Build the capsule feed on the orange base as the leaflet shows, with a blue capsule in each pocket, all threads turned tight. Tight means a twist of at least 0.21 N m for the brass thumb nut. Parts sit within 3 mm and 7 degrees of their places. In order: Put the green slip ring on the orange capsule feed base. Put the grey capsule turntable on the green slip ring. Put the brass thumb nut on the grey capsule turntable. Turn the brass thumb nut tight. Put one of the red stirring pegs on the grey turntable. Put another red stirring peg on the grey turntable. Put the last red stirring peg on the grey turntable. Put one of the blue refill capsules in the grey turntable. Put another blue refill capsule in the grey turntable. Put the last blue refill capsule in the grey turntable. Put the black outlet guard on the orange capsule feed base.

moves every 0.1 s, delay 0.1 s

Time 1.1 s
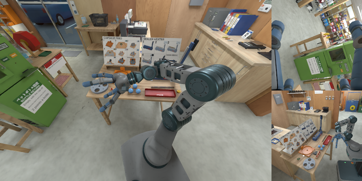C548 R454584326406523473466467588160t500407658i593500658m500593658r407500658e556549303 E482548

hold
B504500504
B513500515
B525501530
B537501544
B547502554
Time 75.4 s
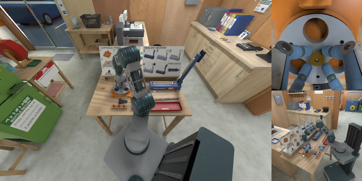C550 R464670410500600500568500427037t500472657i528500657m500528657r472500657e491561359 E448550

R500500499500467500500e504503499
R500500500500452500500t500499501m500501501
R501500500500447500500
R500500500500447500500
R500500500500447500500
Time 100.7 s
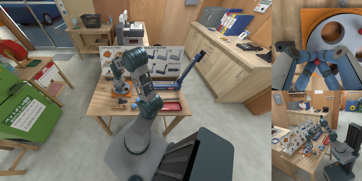C550 R464667394500600500572500570009t500487657i514500657m500515657r487500658e499559348 E448550

Rt500498500i502500500m500502500r498500500
Rt500496500i504500500m500504500r496500500
R500500500t500490500i509500500m500509500r490500500
Rt500491500i509500500
Rt500494500i506500500m500505501r494500500
Ri502500500
R500494500
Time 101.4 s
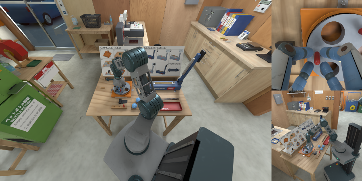C550 R464667394500600500572500570028t500477657i523500657m500523657r477500658e499559348 E448550

R500483500
R502475492500498500500
R505475478500497500500
R509482464500495500500
R512493455499494500500
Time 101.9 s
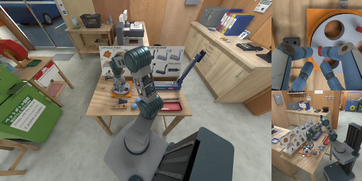C550 R465659390500600501570500571028t500476657i524500657m500524658r477500658e503555342 E448550

R513502452499494499500
R512507451499494499500
R512510453499494500500
R512513457499494500500
R509516467499496500500
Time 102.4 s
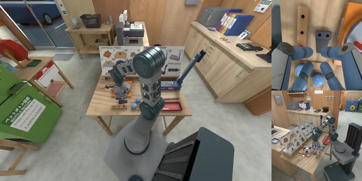C550 R471659366500600501561500579028t500476657i524500657m500524658r477500658e513550327 E448550

R505518481499498500500e500503499
R502515492e497504503
Re498503502
hold
hold
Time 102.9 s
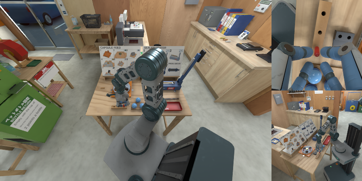C550 R473666356500600500558500581028t500476657i524500657m500524658r477500658e514550325 E448550

R500500500
R500501500
R500503500
R500506500
R500510500
R500512500
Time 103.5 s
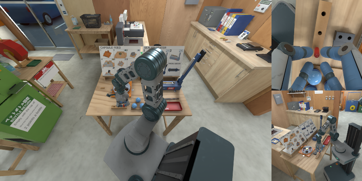C550 R473667356500600500558500581028t500476657i524500657m500524658r477500658e513550326 E448550

R501512500
R500510500
R500507500
R500504500
hold
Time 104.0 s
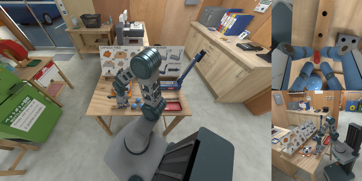C550 R473673356500600500558500581028t500476657i524500657m500524658r477500658e510551329 E448550

hold
hold
Rt500504500i495500500m500495500r506500500
hold
Rt500504500i495500500m500494500r506500500
Rt500504500i495500500m500494500r506500500
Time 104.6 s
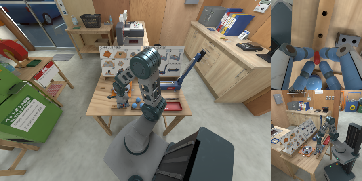C550 R473673356500600500558500581021t500480657i520500658m500520658r481500658e509551329 E448550

Rt500504500i495500500m500494500r506500500
Rt500504500i495500500m500494500r506500500
Rt500504501i495500500m500494500r506500500
Rt500504500i500500499m500499499r501500499
Rt500501499i497500498m500496498r504500498
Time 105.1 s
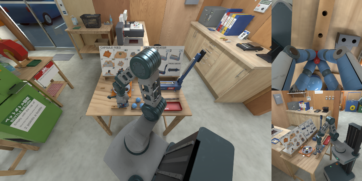C550 R473673356500600500558500581010t500485658i515500659m500514659r487500659e509551329 E448550

Rt500503497i491500496m500491495r509500495
Rt500506496i487500494m500486493r514500493
Rt500508496i486500493m500486492r515500492
Rm500487493
Rm500487493
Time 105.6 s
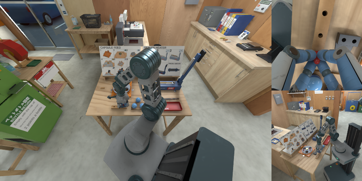C550 R473673356500600500558500581008t500486657i514500658m500513658r488500658e509551329 E448550

R500494500
R500482500t500506497e514498489
R500473508500499500500
R501470520500498500500
R502474534500497499500
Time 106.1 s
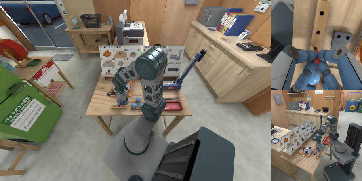C550 R473664358499600500558500582008t500486657i514500658m500513658r488500658e514550326 E448550

R503481544500496499500
R502487549500496500500
R502490551500496500500
R503491551500496500500e492509527
R503493551501496500500e492511529
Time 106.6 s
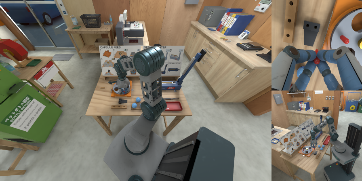C550 R475656382500600499552501586008t500486657i514500657m500513658r488500658e513551333 E448550

R504496551501496500500e491512530
R502498552501496500500e489514531
R502500550501496500500e490516531
R503503547501496500500
R502508537501497500500
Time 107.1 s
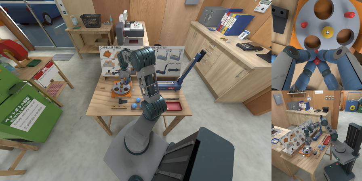C550 R477655409500600499545501589008t500486657i514500657m500513658r488500658e508559349 E448550

R501514522
R500513509
hold
hold
hold
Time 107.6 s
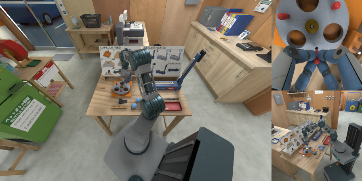C550 R478660417500600500543501590008t500486657i514500657m500513658r488500658e505565358 E448550

hold
R500502500
R500505500
R500509500
R500511500
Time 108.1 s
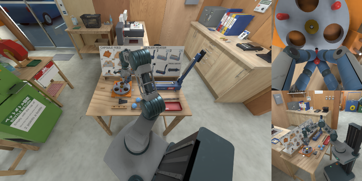C550 R478661417500600500543500590008t500486657i514500657m500513658r488500658e505565358 E448550

R500512500
R500512500
R500509500
R500506500
hold
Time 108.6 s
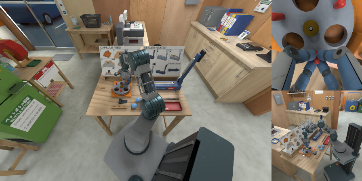C550 R478667417500600500543500590008t500486657i514500657m500513658r488500658e504567360 E448550

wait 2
Rt500503499i493500497m500493497r507500497
Rt500500501i501500500m500501500r501500500
Rt500498500i502500500m500502500r498500500
Rt500496500i504500500m500504500r496500500
R500501500t500489499i510500499m500512499r487500499
Rt500479499i522500499m500524499r474500498
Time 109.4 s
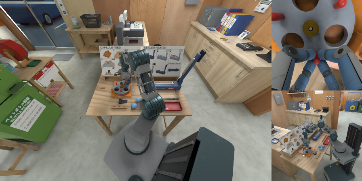C550 R478667417500600500543500590014t500482657i517500658m500516658r484500658e504567360 E448550

Rt500483500i518500500m500520500r479500499
Rr488500500
Rt500497501m500504500
hold
R500494500
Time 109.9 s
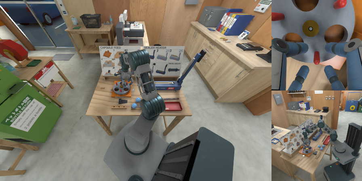C550 R478667417500600500543500590054t500463657i536500658m500537658r463500658e504567360 E448550

R500483500
R504475493
R512474480
R520480469500501500500
R525489462500502500500
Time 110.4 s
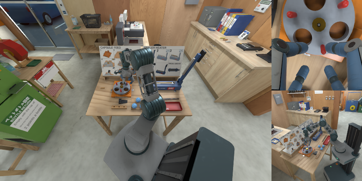C550 R481657412500600500543500590055t500463657i537500658m500537657r463500658e507562354 E448550

R526497458
R526500457499502500500
R527502457e524490467
R527504457499502499500e524492466
R527506457499502500500
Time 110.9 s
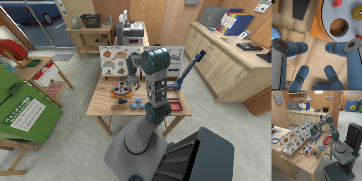C550 R495656390500600501546499589055t500463657i537500658m500537657r463500658e520553336 E448550

R526507458499502500500
R526509459
R526510459499502500500
R525512460
R523514463499502500500
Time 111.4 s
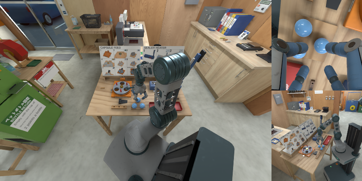C550 R508661368500600501549500587055t500463657i537500658m500537657r463500658e530549318 E448550

R517516472e510501485
R510517484e504504496
R504514492e499504503
R500507499e499501503
R500502500e499500501
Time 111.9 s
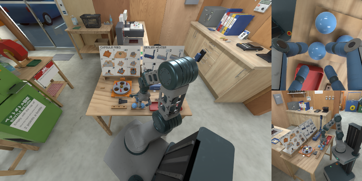C550 R515668357500600500551500586055t500463657i537500658m500537657r463500658e534550312 E448550

Re501500499
hold
hold
R500502501
R501504502
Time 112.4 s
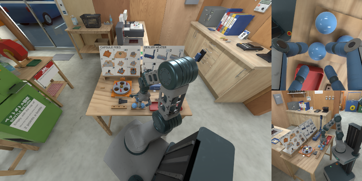C550 R515668357500600500551500586055t500463657i537500658m500537657r463500658e534550312 E448550

R501508502
R500511501
R500513499
R500513500
R500510500
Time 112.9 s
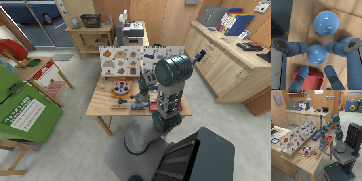C550 R515673357500600500551500586055t500463657i537500658m500537657r463500658e532551317 E448550

R499506500
hold
hold
hold
Rt500505500i495500500m500495500r506500500
hold
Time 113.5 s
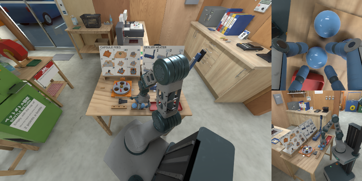C550 R515676357500600500551500586054t500463657i537500658m500537657r463500658e531551320 E448550

Rt500505500i495500500m500495500r506500500
Rt500505500i495500500m500495500r506500500
Rt500505500i495500500m500495500r506500500
Rt500501500i499500500m500499500r502500500
Rt500503498i495500498m500495498r506500497
Rt500504498i493500497m500493497r508500496
